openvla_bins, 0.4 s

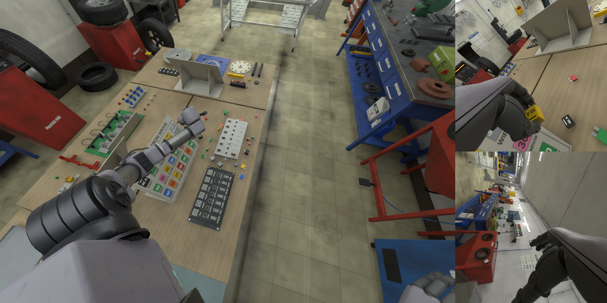R 507 361 364, 95 17 25, 19 -98 -4, 96, tips 15 -12 123, 26 105 124, 5 106 125, -16 106 122, -40 102 103. L -228 -159 934, 0 49 87, 61 70 -38, 22, tips 14 -28 124, 22 -65 126, 5 -66 125, -12 -43 55, -28 -40 51. Base. Camera 1763, 0 -49 -87

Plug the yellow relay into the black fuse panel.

128 128 128 128 128 128 255 128 128 128 128 128 128 128 128 128 128 128 128 128 128 128 131 133 127 126 134 140 20 129 128 129 128 128 128 128 128 128 128 128 128 128 127 128 128 128 128
